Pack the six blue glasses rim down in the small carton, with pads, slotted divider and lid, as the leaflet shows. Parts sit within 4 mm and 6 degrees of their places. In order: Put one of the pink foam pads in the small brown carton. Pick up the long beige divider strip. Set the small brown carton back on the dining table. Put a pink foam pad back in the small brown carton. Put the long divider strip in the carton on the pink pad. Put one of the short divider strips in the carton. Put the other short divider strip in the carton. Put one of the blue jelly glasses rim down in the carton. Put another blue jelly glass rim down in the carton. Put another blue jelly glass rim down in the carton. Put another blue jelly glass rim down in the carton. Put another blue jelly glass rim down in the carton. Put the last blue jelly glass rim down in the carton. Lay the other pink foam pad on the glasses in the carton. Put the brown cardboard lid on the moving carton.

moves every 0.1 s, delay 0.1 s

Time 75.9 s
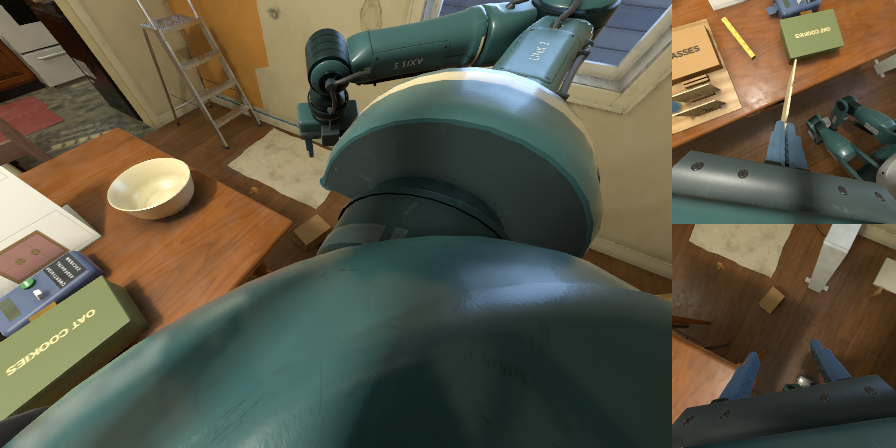C555 R498584363497594534600500509070e574524343 L398556189485591538593500537002e446530110 E438555

B488466527
B488465527
B488464528
B487462529
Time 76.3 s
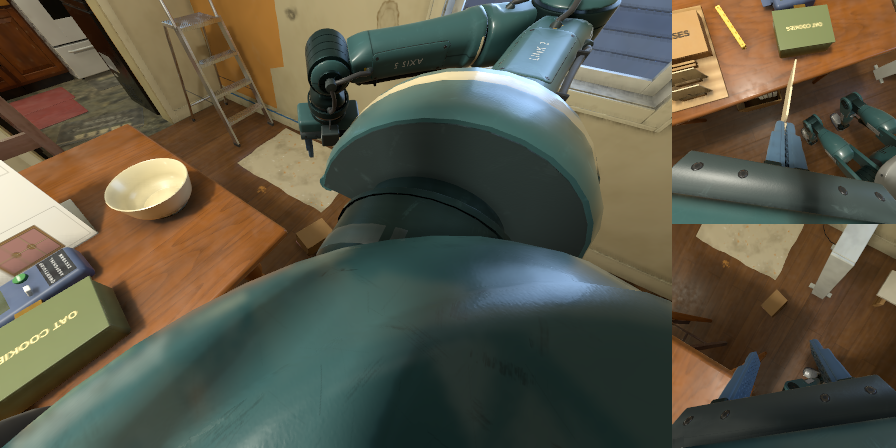C555 R498584363497594534600500509070e574524343 L398556189485591538593500537002e446530110 E438555

B487461530
B487460531
B486460531
B486459531
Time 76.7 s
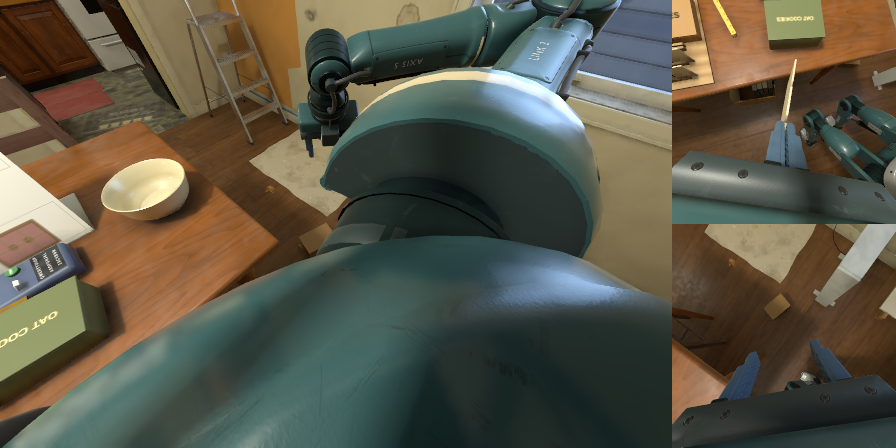C555 R498584362497594534600500509070e574524342 L398556189485591538593500537002e446530110 E438555

B486459532
B486459532
B486459532
B486459532
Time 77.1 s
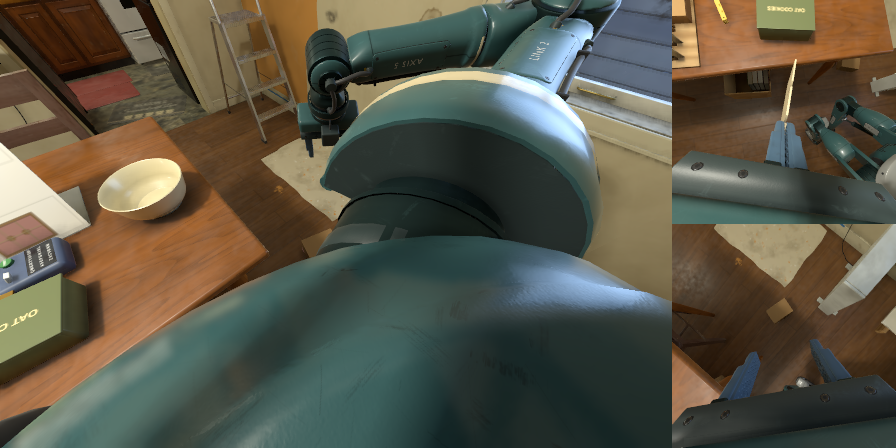C555 R498584362497594534600500509070e574524342 L398556189485591538593500537002e446530110 E438555

B487459531
B487460531
B487461530
B487462530
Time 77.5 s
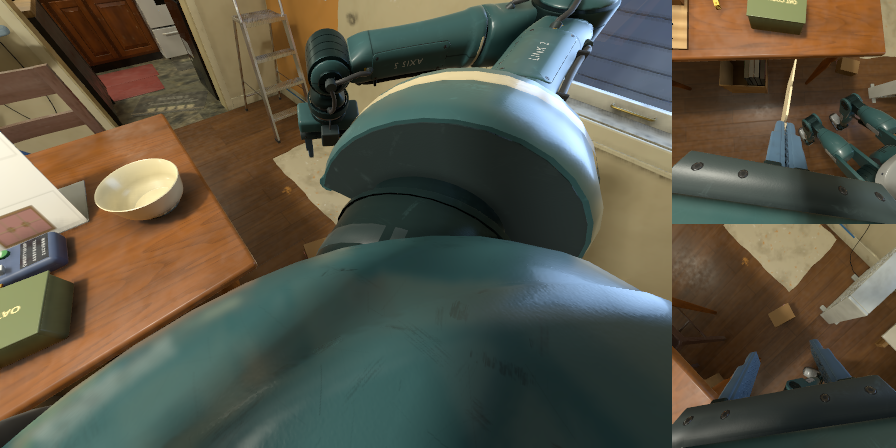C555 R498584362497594534600500509070e574524342 L398556189485591538593500537002e446530110 E438555

B487463529
B488464528
B488465527
B488467526
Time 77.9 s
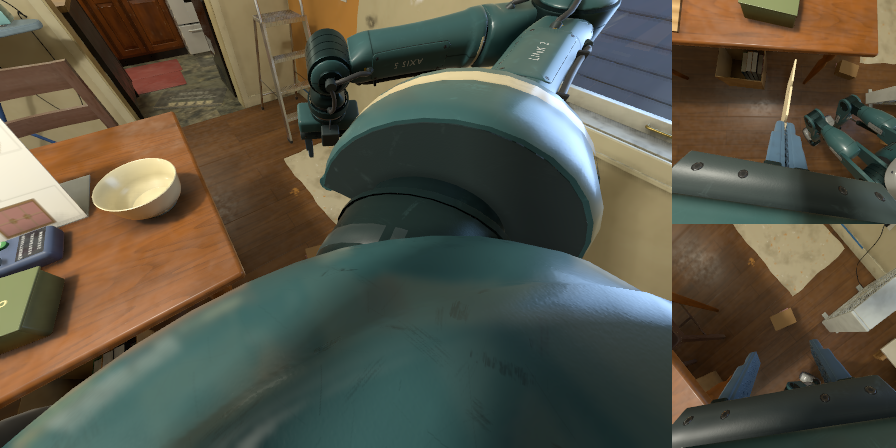C555 R498584363497594534600500509070e574524343 L398556189485591538593500537002e446530110 E438555

B489469524
B490470523
B491472521
B491474520
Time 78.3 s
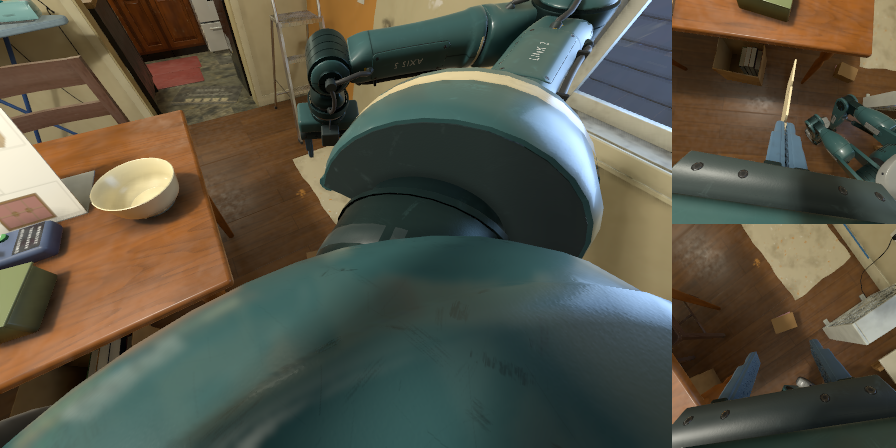C555 R498584362497594534600500509070e574524343 L398556189485591538593500537002e447530110 E438555

B491477518
B492479517
B493481515
B494483513
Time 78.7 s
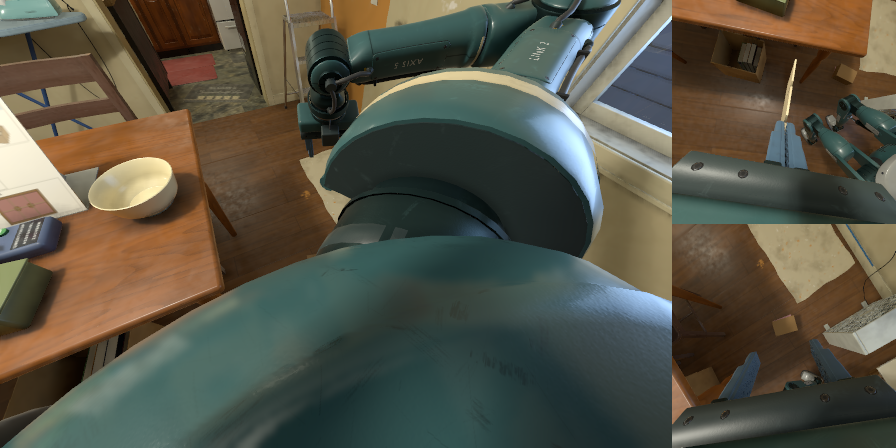C555 R498584363497594534600500509070e574524344 L398556189485591538593500537002e447530111 E438555

B495486511
B496488509
B497491507
B498494505
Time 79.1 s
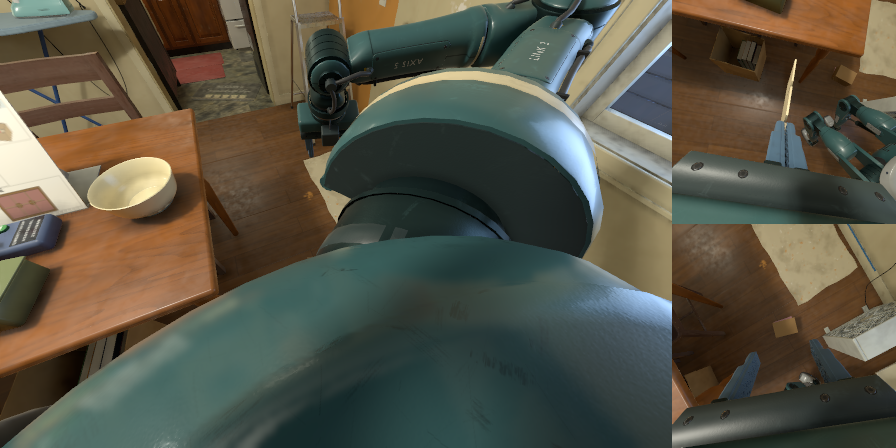C555 R498584362497594534600500509070e574524344 L398556189485591538593500537002e448530111 E438555

B499496503
hold
hold
hold
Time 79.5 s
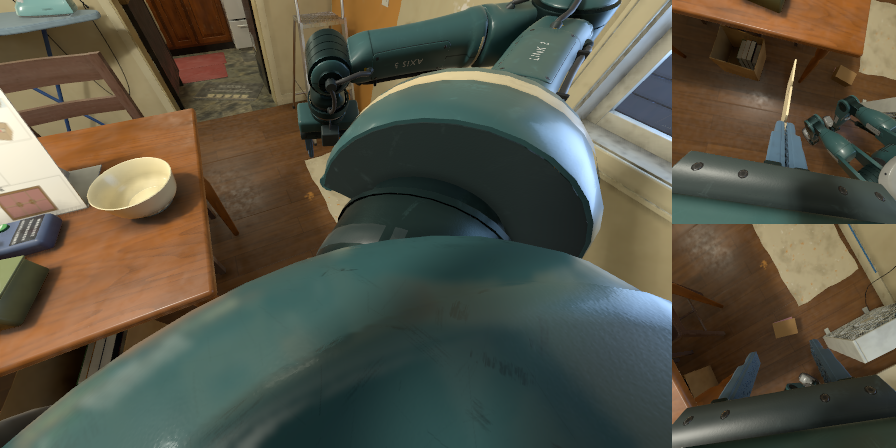C555 R498584362497594534600500509070e574524345 L398556189485591538593500537002e449530111 E438555

R498522500
R496544501501500500500
R495554501502500500500
R495553500
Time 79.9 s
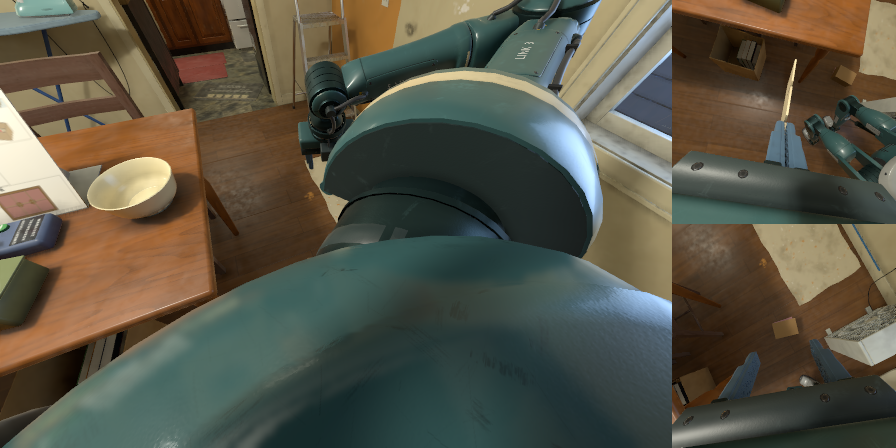C555 R497596363497594534600500508070e572525347 L398556189485591538593500537002e449530111 E438555

R496553500
R496553501501500500500
R495553501502500500500
R495552500
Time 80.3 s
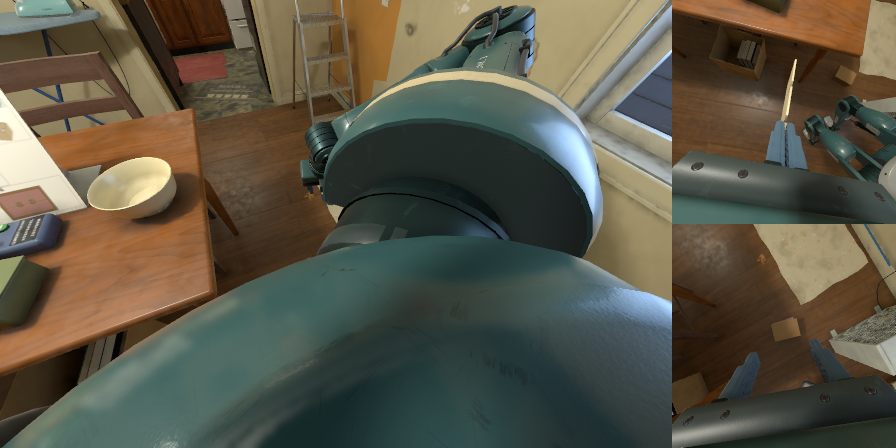C555 R495619363497593536600499508070e563532353 L398556189485591538593500537002e449530111 E438555

R496552500502500501500
R496552500
R495552500
R495552500501500500500
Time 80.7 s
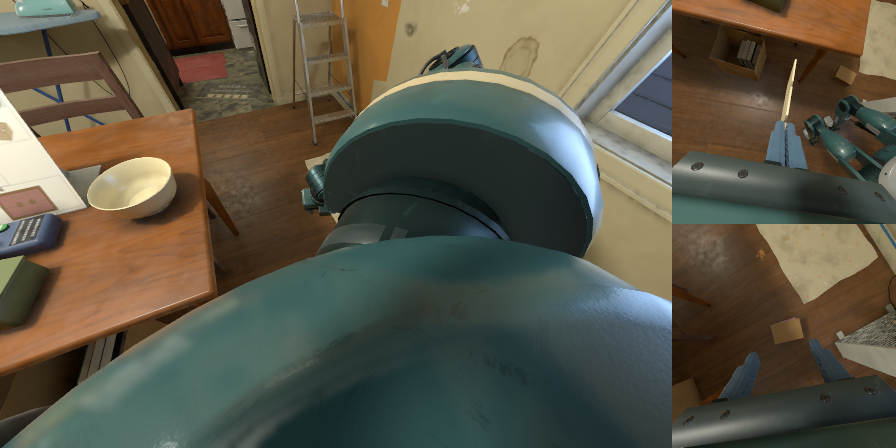C555 R493642364497592538600500508070e554544358 L398556189485591538593500537002e449530111 E438555

R496552500502500500500e475534500
R495552500e476533498
R494552501502499501500e477534495
R496553500
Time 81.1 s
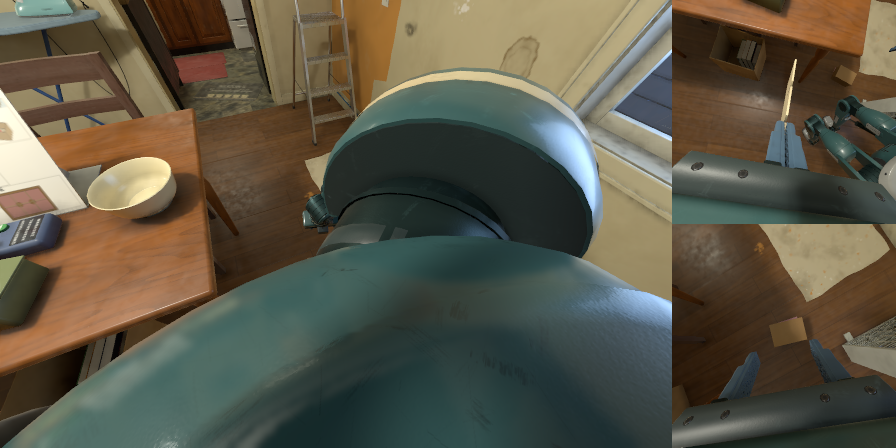C555 R491664364497592540600500508070e544559358 L398556189485591538593500537002e449530111 E438555

R496551500501500500500
R496548500501500500500
R497530500
R499510500
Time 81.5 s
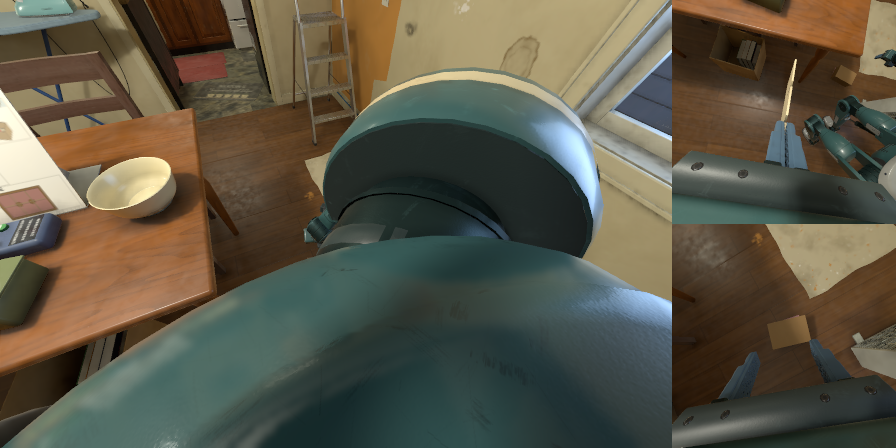C555 R489685365496591542600500509070e535574353 L398556189485591538593500537002e449530111 E438555

hold
hold
hold
R500502500 L500502500
R500506500e498505500 L500506500e500505500
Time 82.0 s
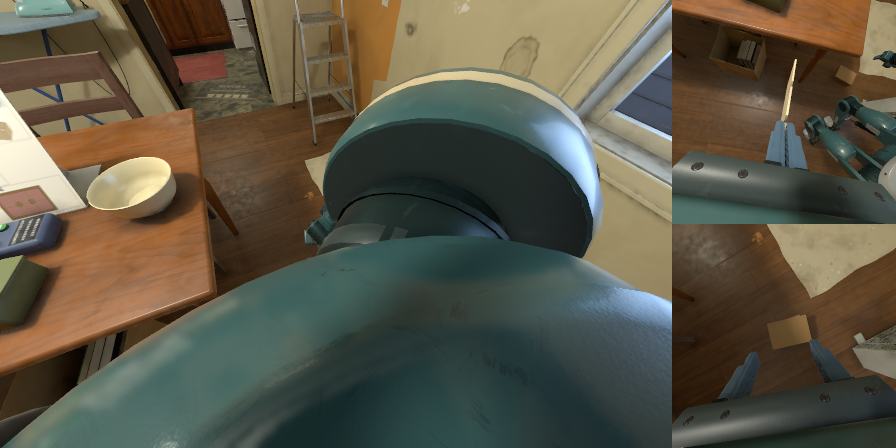C555 R489686365496591542600500509070e534576352 L398556189485591538593500537002e449530111 E438555

R500510500e498510501 L500510500e500510500
R500513500e500514501 L500514500e500515500
R500517500e500518500 L500517500e500519500
R500521500e499521499 L500521500e501520500
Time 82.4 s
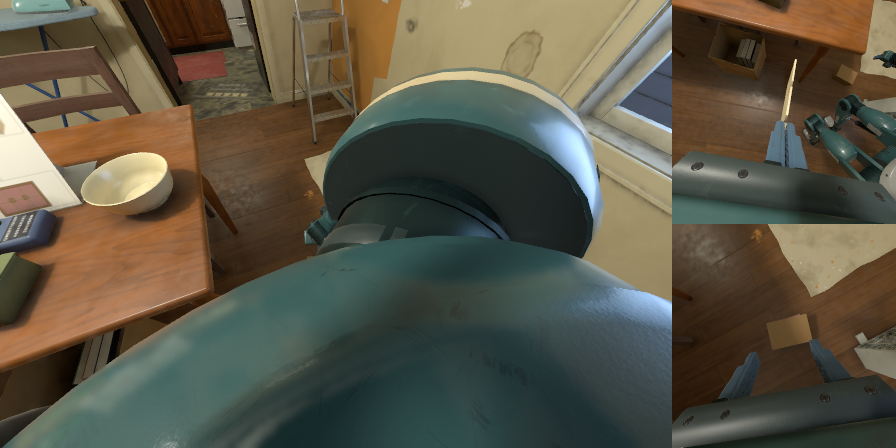C555 R489686365496591542600500509070e533575352 L398557189485591538593500537002e449529111 E438555

R500525500e498524498 L500525500e502519499
R501525500e498524498 L500525500e503519499
R500522499e499522499 L500522500e501520500
R500520500e500520500 L500520500e500520500
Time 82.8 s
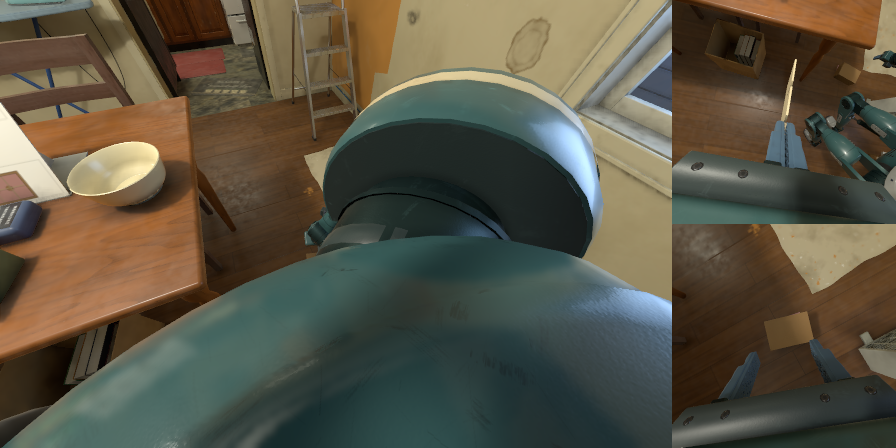C555 R489688365496591542600500509070e533576351 L398558189485591538593500537002e450529111 E438555

R500519500e500520500 L500519500e500520500
R500519500e500519500 L500519500e499520500
R500518500e500519500 L500518500e499519500
R500518500e500519501 L500518500e500519500
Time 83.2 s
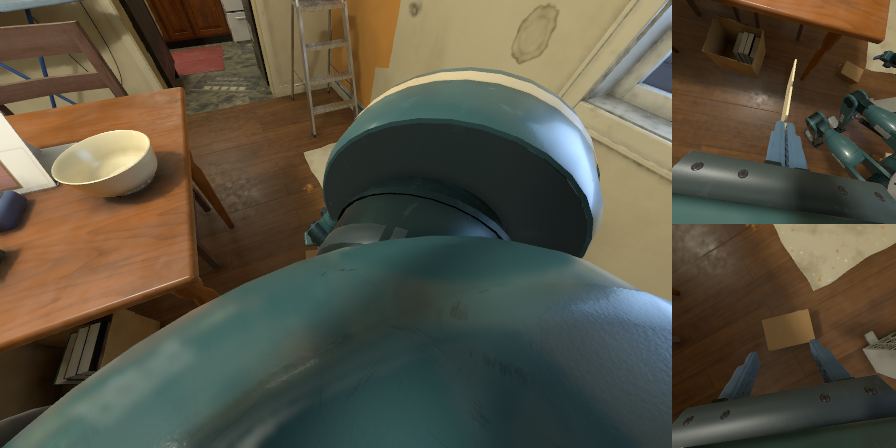C555 R489688365496591542600500509070e533576351 L398558189485591538593500537002e450529111 E438555

R500520500e500521501 L500520500e500520500
R500522500e500522500 L500522500e500522500
R500521500e500521500 L500521500e500522500
R500521500e499522499 L500521500e500521500
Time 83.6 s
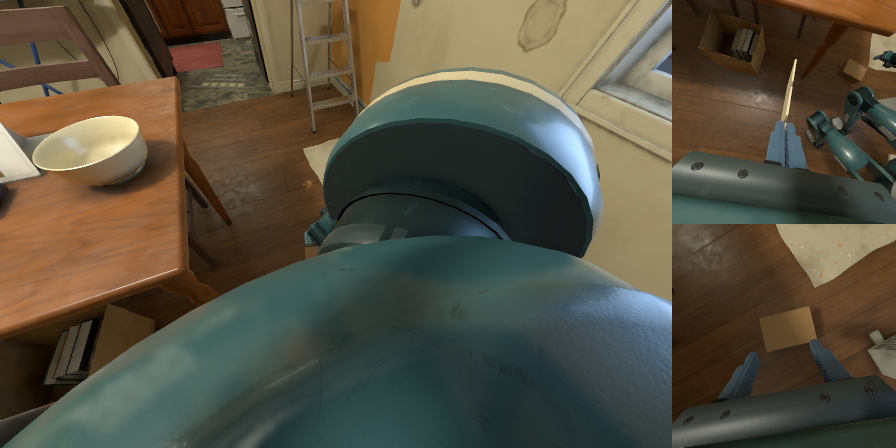C555 R489688365496591542600500509070e533576351 L398558189485591538593500537002e450529111 E438555

R500519500e500520500 L500519500e500520500
R500520500e500521500 L500520500e500520500
R500520500e500521500 L500521500e500521500
R500520500e500521500 L500520500e500521500
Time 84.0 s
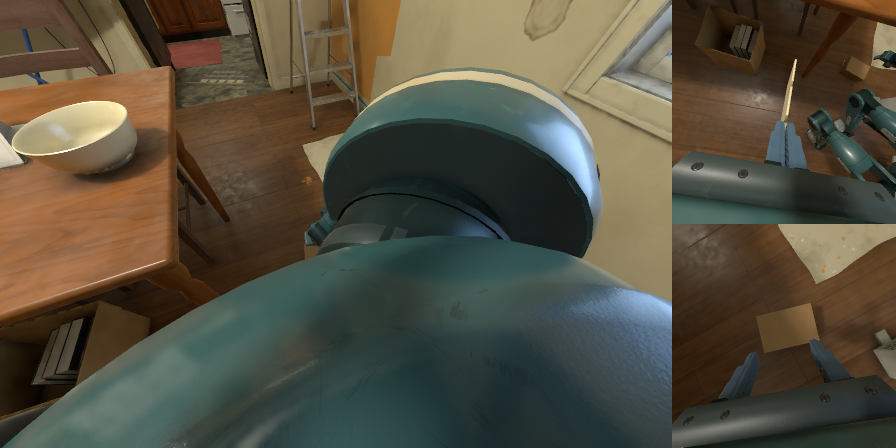C555 R489688365496591542600500509070e533576351 L398558189485591538593500537002e450529111 E438555

R500521500e499521500 L500521500e500520500
R500521500e499521500 L500520500e500520500
R500521500e499521500 L500521500e500520500
R500519500e500520500 L500520500e500521500
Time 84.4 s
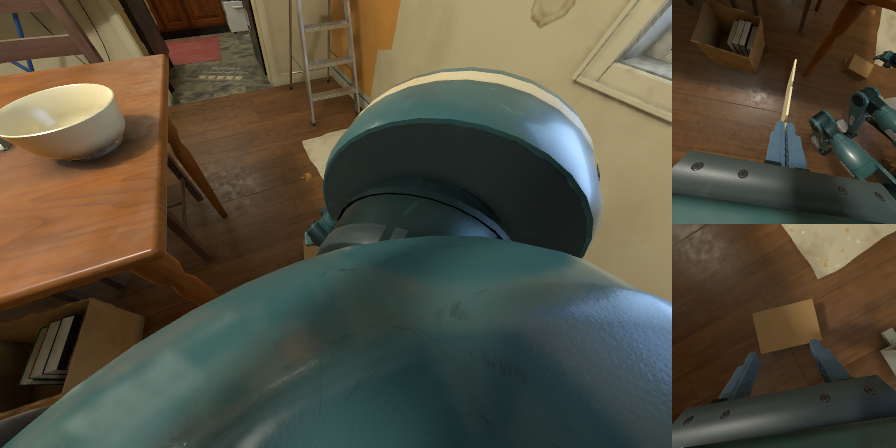C555 R489688365496591542600500509070e533576351 L398558189485591538593500537002e450529111 E438555

R500520500e500520500 L500520500e500520500
R500520500e500521500 L500520500e500520500
R500520500e500521500 L500520500e500521500
R500520500e500521500 L500520500e500521500
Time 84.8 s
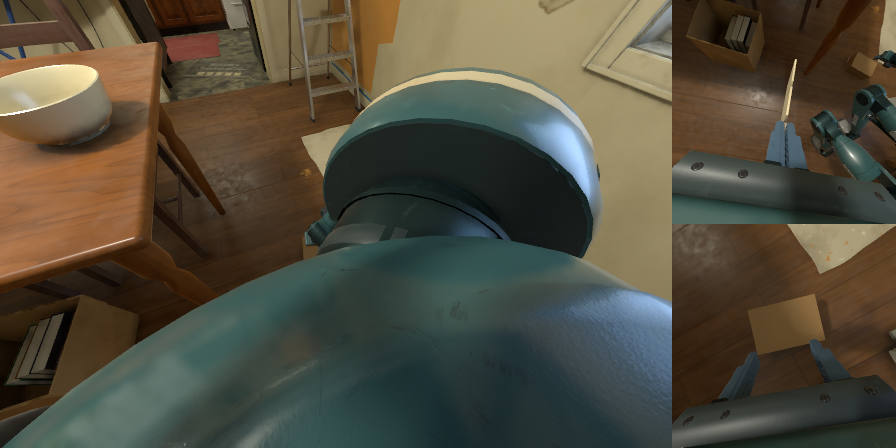C555 R489688365496591542600500509070e533576351 L398558189485591538593500537002e450529111 E438555

R500521500e500521500 L500520500e500521500
R500521500e500522500 L500521500e500521500
R500521500e500521500 L500521500e500521500
R500520500e500521500 L500520500e500521500
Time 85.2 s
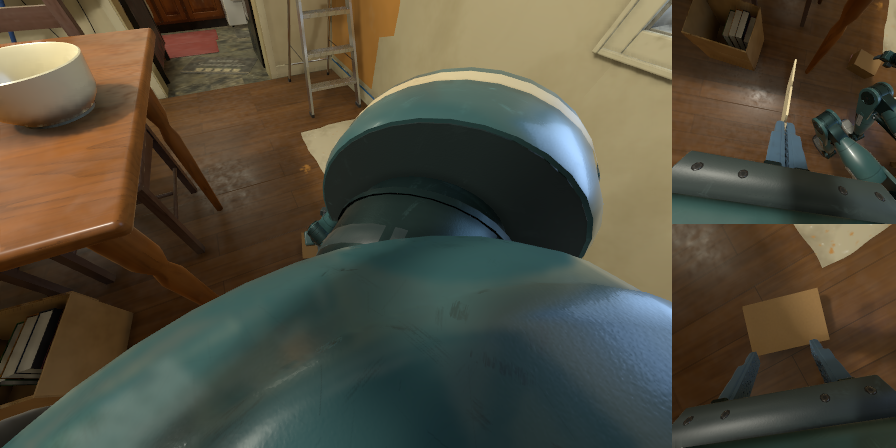C555 R489688365496591542600500509070e533576351 L398558189485591538593500537002e449529111 E438555

R500519500e500519501 L500518500e499521500
R500515500e501517502 L500516500e498521501
R500511500e502514502 L500512500e497518501
R500507500e501509501 L500508500e499511500
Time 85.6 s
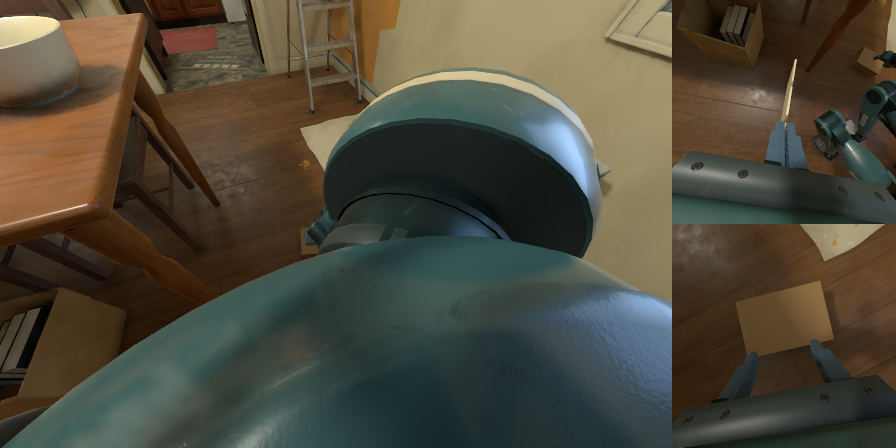C555 R489686365496591542600500509070e533575352 L398557189485591538593500537002e449529111 E438555

hold
R500502500 L500501500
hold
hold
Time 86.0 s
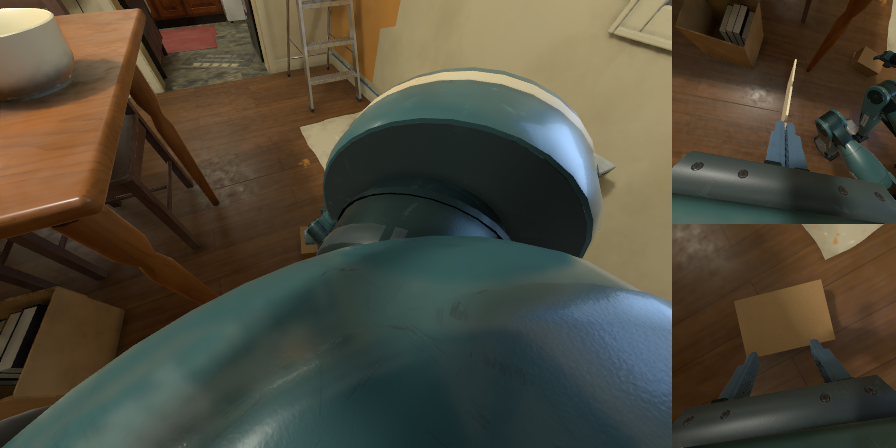C555 R489686365496591542600500509070e533576352 L398556189485591538593500537002e449530111 E438555

hold
R500513502497500500500
R501525505494500499500
R501530506492499499500
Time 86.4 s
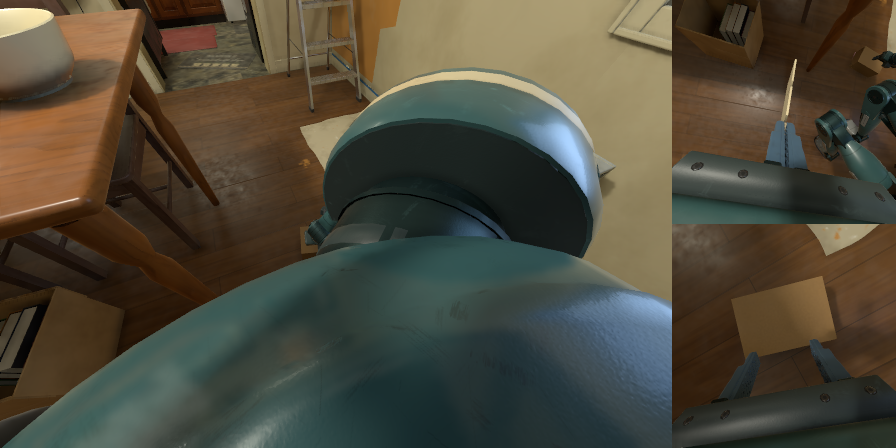C555 R489690365496592539600500509070e533577352 L398556189485591538593500537002e449530111 E438555

R501529505492499499500
R501529505492500499500
R500527505493500499500
R499518504496499500500
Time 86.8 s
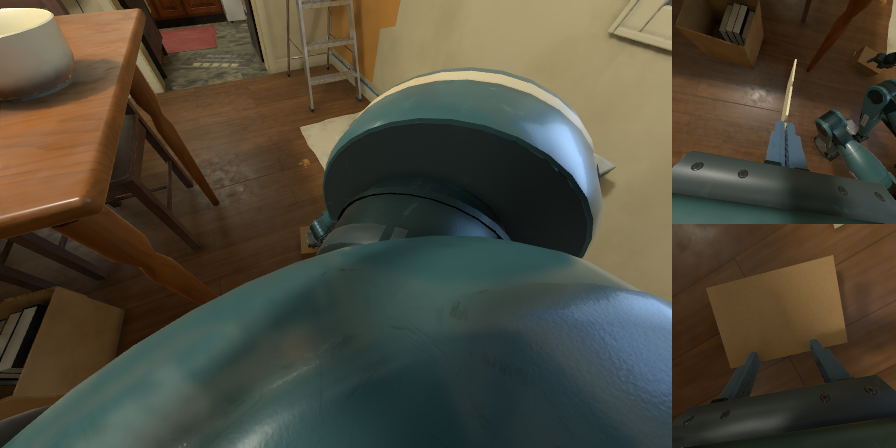C555 R489702368498596528600500509070e527583348 L398556189485591538593500537002e449530111 E438555

R500510501
R501507501
R500507500
hold
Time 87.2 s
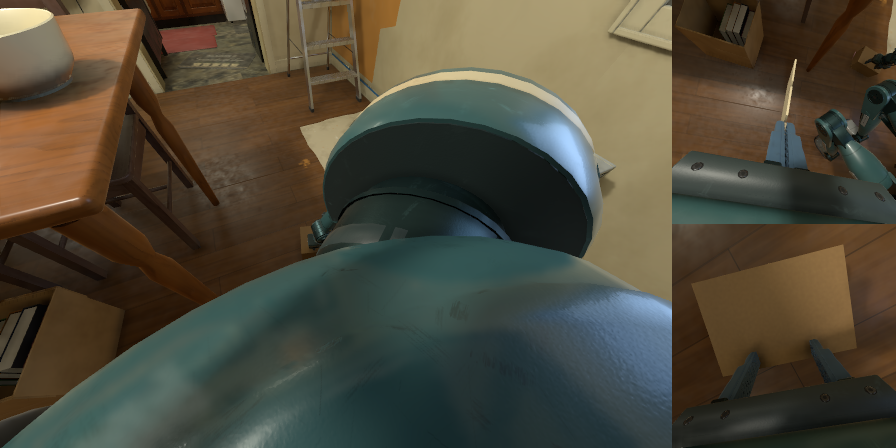C555 R489707369497597526599500510070e523587344 L398556189485591538593500537002e449530111 E438555

hold
hold
R502502495501500499500
R502502489502501500500
R503502486502501500500e502502499
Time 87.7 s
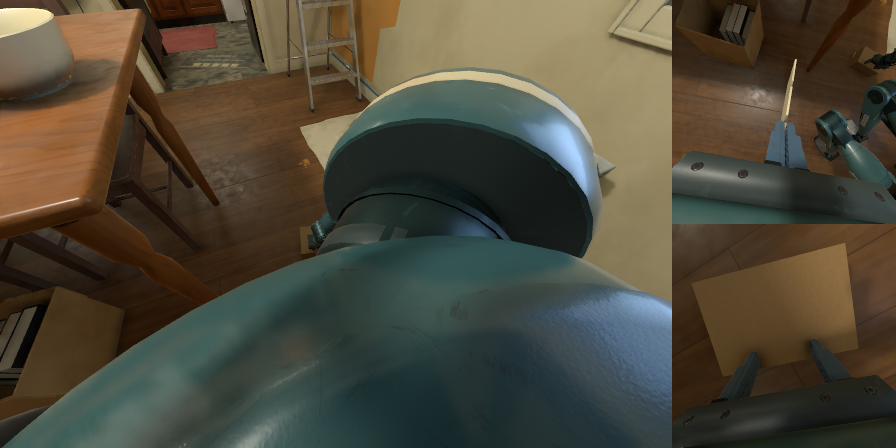C555 R489708368497596526599500511070e523588344 L398556189485591538593500537002e449530111 E438555

R502501488502500500500
R501501488502500500500
R501502487502500500500
R501502487502500500500
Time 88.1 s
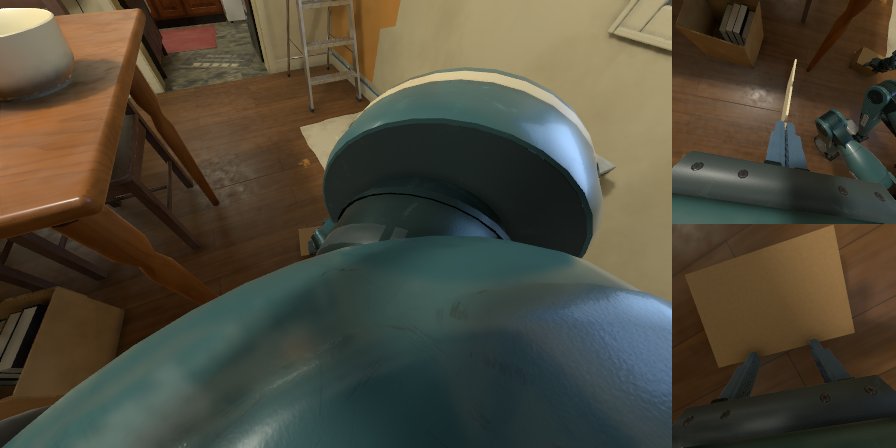C555 R490708362497596529600500510070e524589343 L398556189485591538593500537002e449530111 E438555

R501502487502500500500
R501502488502500500500
R501503488502500501500
R501504488503500501500
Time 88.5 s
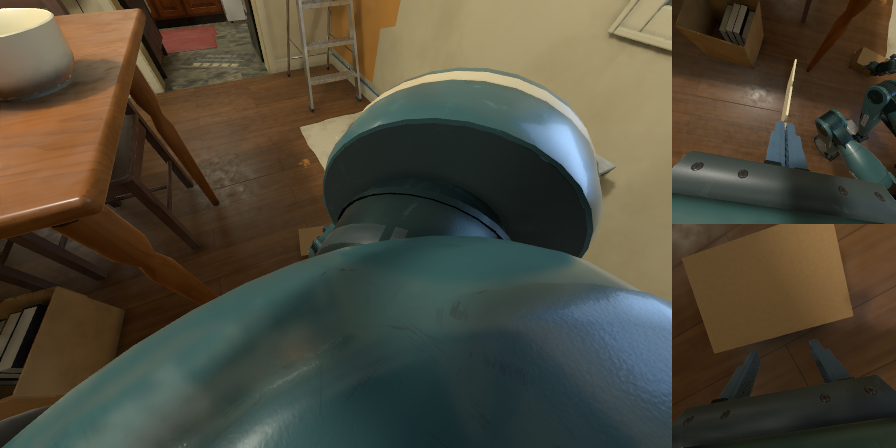C555 R490709357497595532600500510070e525590341 L398556189485591538593500537002e449530111 E438555

R501505488e498506495
R501506486501500500500e487502498
R501506488502500500500e476499500
R501506489502500500500e473499499
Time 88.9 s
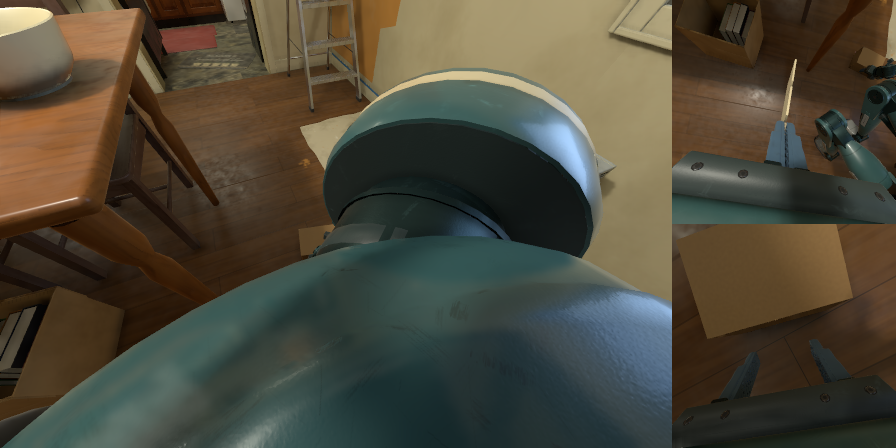C555 R491711352496594535600500510070e524592339 L398556189485591538593500537002e449530111 E438555

R501506491502500500500e475500497
R501506491502500500500e479502495
R501505490502500500500e484503494
R502502488e489502495
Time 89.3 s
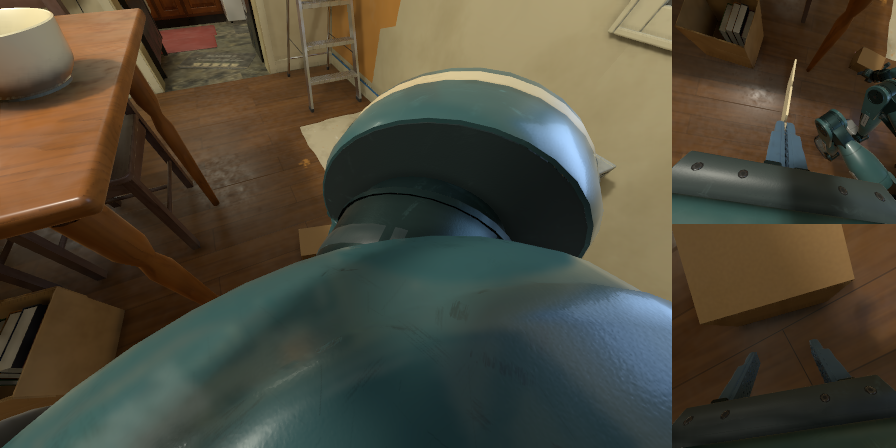C555 R491714347496592538600500510070e513592338 L398556189485591538593500537002e449530111 E438555

R501499487e492500497
R502499487e493500498
R501499486e493500498
R501498487e493500498
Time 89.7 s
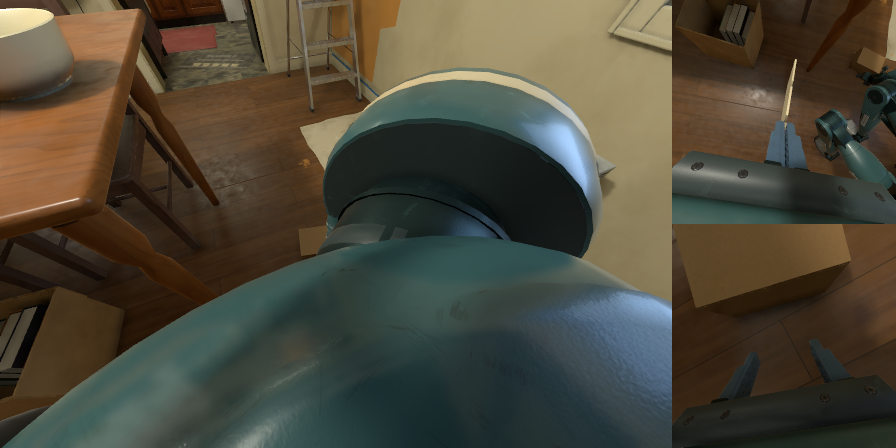C555 R492714342496592539600500510070e509593337 L398556189485591538593500537002e449530111 E438555

R501498487e494499499
R502495488499500500500e497497503
R501490489497500499500e501493509
R501481495494500499500e510484520
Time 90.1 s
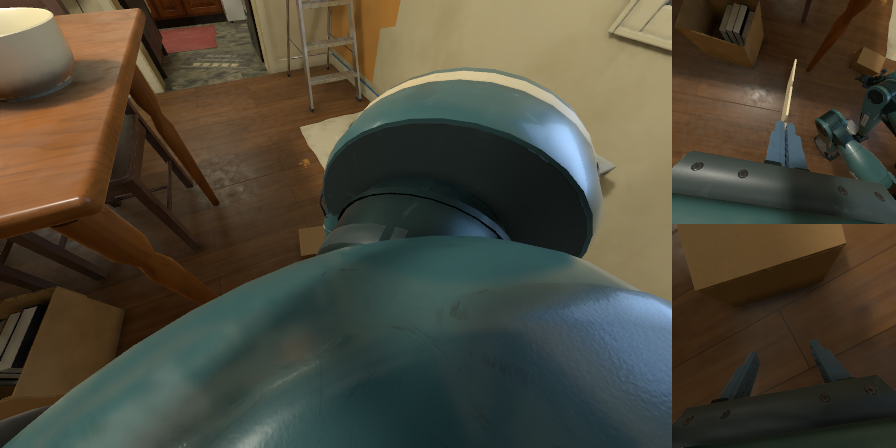C555 R492713336496592538600500510070e507592337 L398556189485591538593500537002e449530111 E438555

R501473498491500499500e520477527
R500468501490500499500e526473528
R499468504490500499500e526473525
R497467517
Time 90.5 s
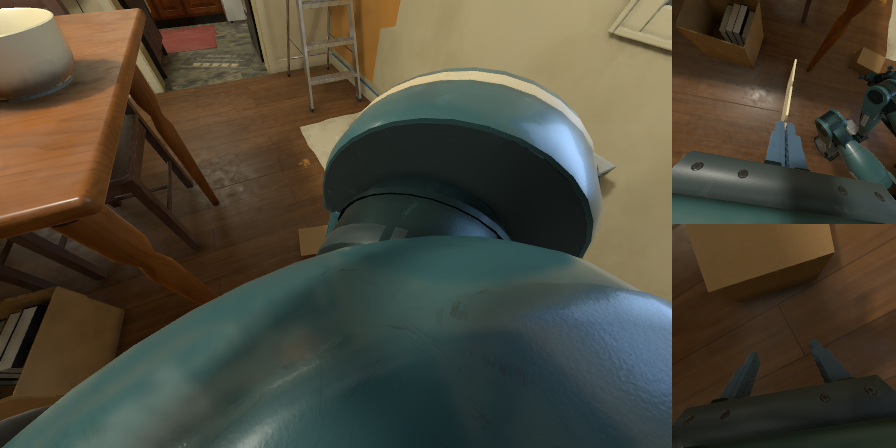C555 R493702335498596528600500510070e514583347 L398556189485591538593500537002e449530111 E438555

R496466531499500500500
R495466539502500500500
R496469540503500500500
R497479528
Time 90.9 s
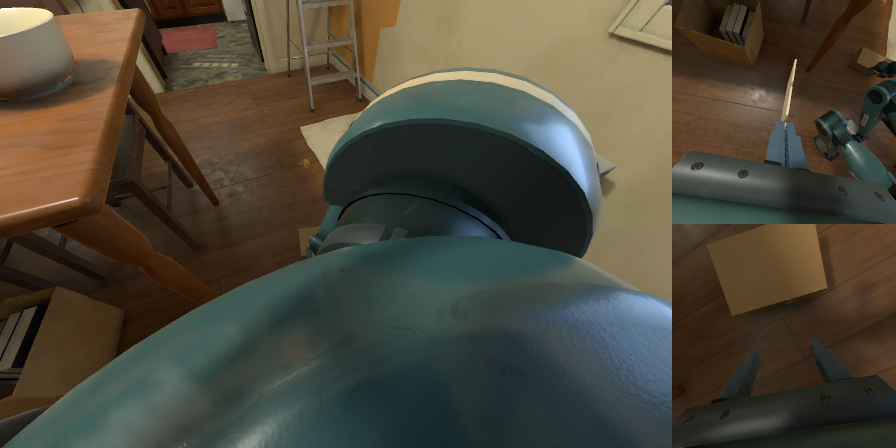C555 R491686348498597524600500510070e524567357 L398556189485591538593500537002e449530111 E438555

R499490514501500500500
R499497505
hold
R500500501
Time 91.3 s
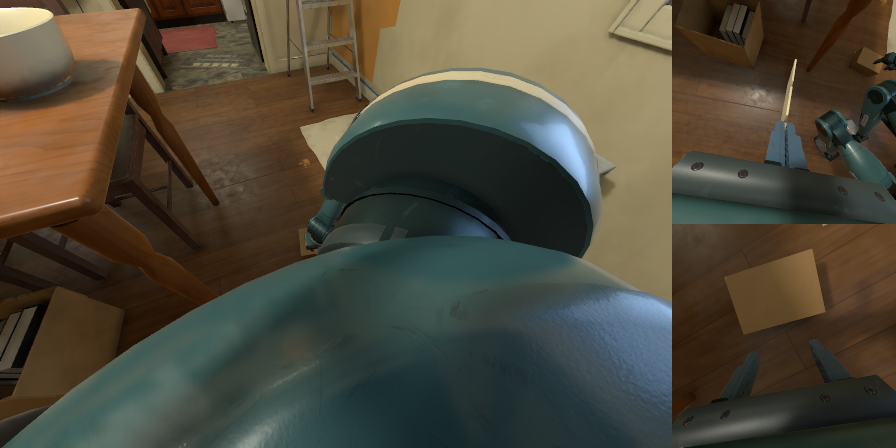C555 R490682353498597526600500510070e525565358 L398556189485591538593500537002e449530111 E438555

hold
hold
R499514509500499500500e491506497
R498528517e484515493
R498534520499498500500e482520490
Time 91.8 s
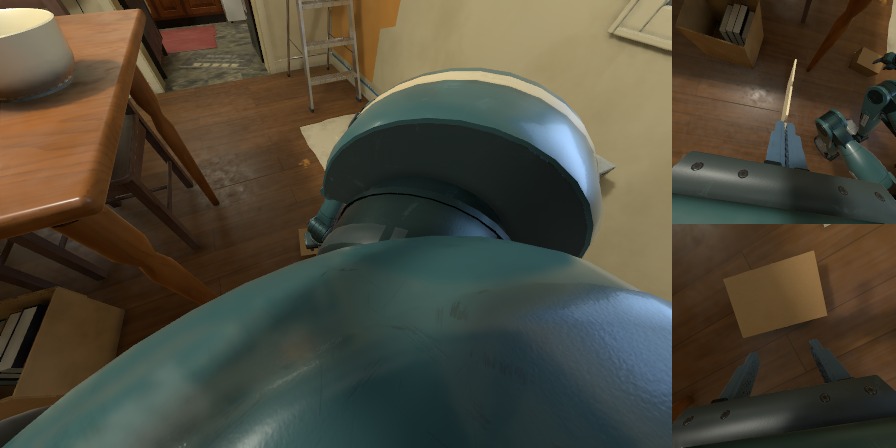C555 R490688357498597526599500511070e522568357 L398556189485591538593500537002e449530111 E438555

R498534521499498500500
R498534521499498500500
R498532519e488527483
R498524514e491522485
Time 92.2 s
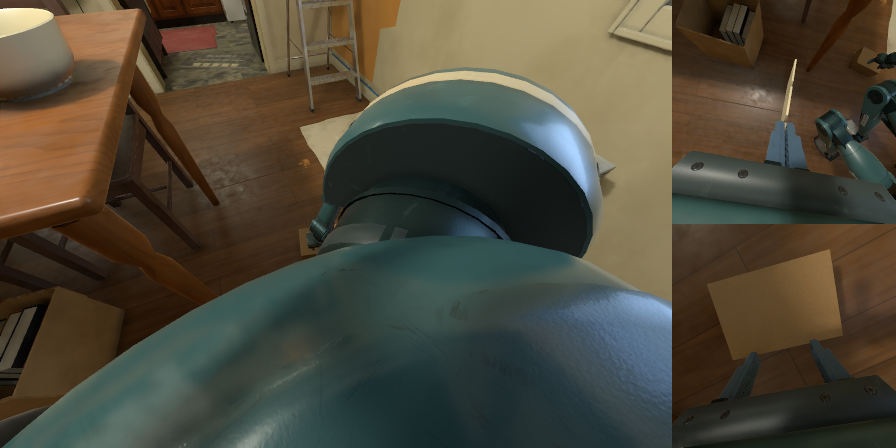C555 R489701365497597524599500513070e516575352 L398556189485591538593500537002e449530111 E438555

R499516508e492515488
R499511503
R500509500
R501505496
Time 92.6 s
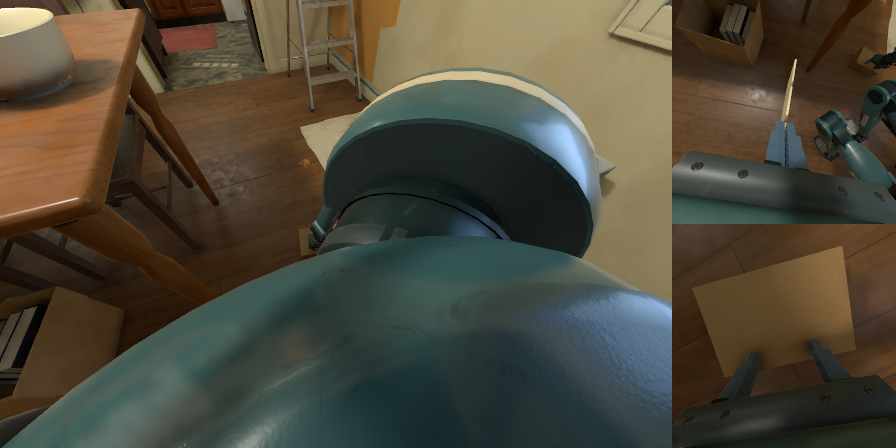C555 R489707368497597524599500513070e512583347 L398556189485591538593500537002e449530111 E438555

R502502493501500500500
R502501490
R502501489501500500500
R502501490502500500500
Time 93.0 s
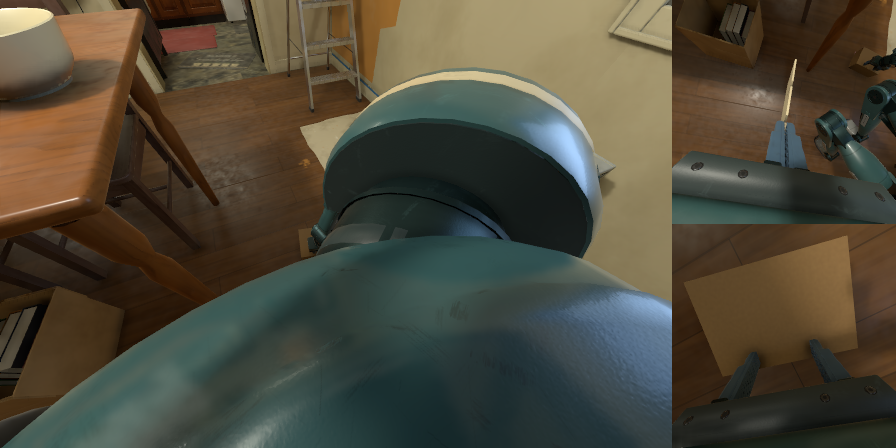C555 R489708365497597525599500513070e513584346 L398556189485591538593500537002e449530111 E438555

R502501490
R501500490501500500500
R501500490501500501500
R502501490502500501500
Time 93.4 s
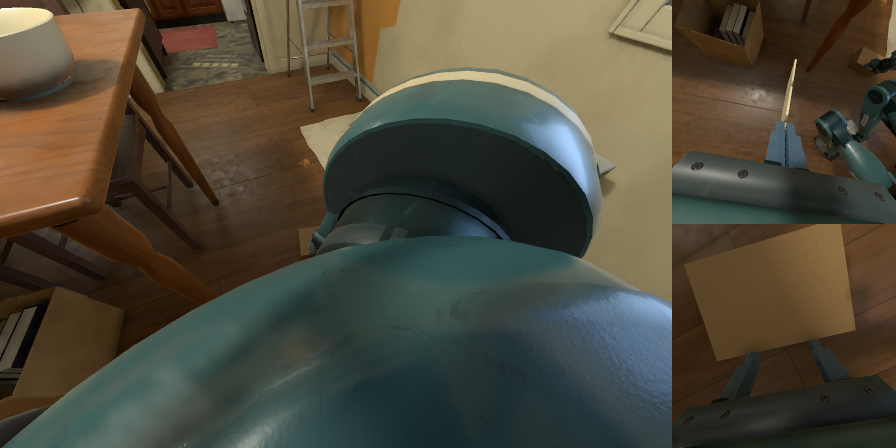C555 R490708361496596527599500513070e515585346 L398556189485591538593500537002e449530111 E438555

R501501491
hold
R500500498
hold
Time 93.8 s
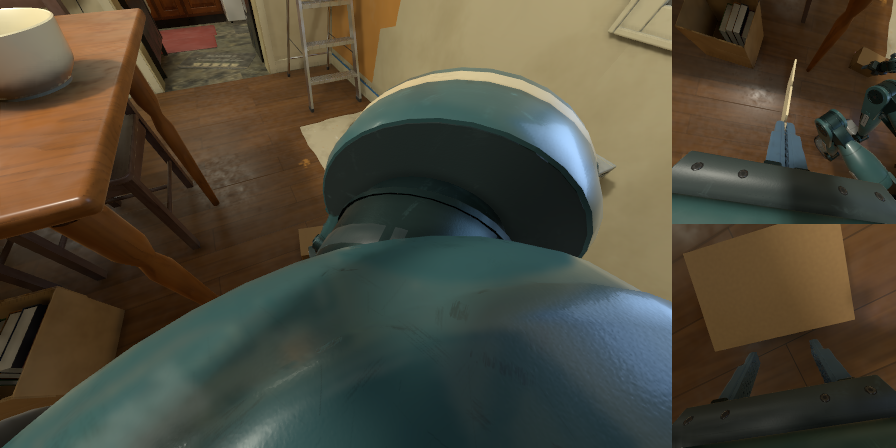C555 R490709358496596529599500513070e517586345 L398556189485591538593500537002e449530111 E438555

hold
hold
R500493502493499498500
R500486503486499497500
R500488506486500498500
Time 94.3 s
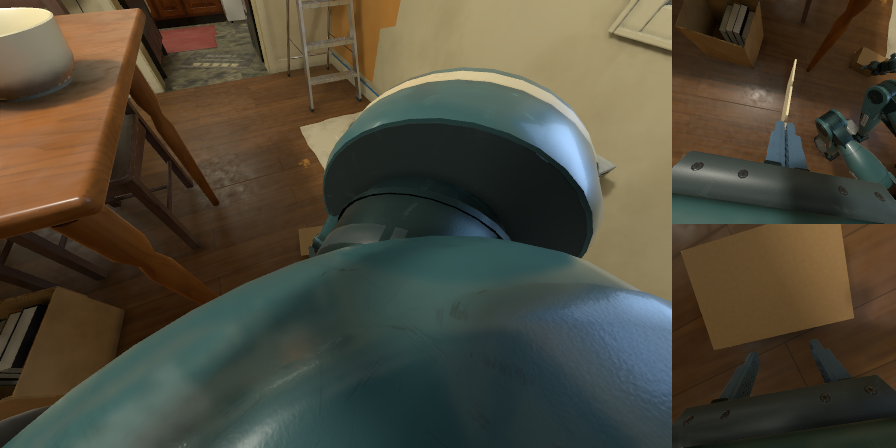C555 R491708358497597525599500514070e517584346 L398556189485591538593500537002e449530111 E438555

R499496506489500498500
R499500508492500498500
R497501508493500499500
R499502508493500499500
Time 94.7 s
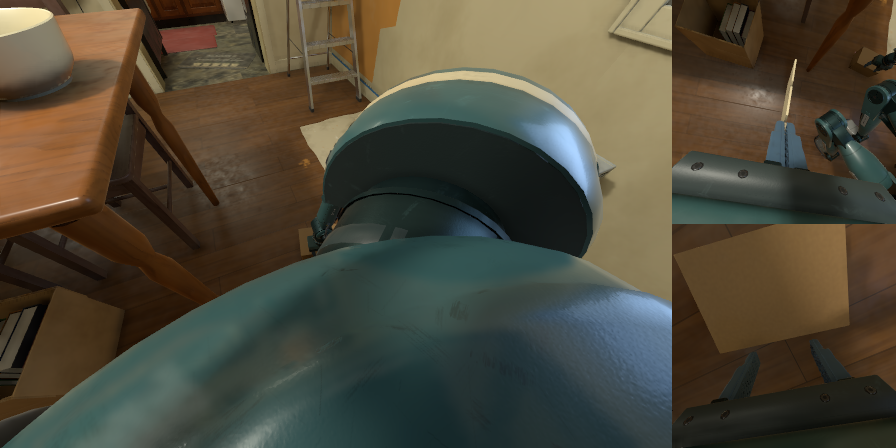C555 R490705361500600509599499514070e511579349 L398556189485591538593500537002e449530111 E438555

R499504505494500500500
R501507503496500500500
R500509501
R500509500
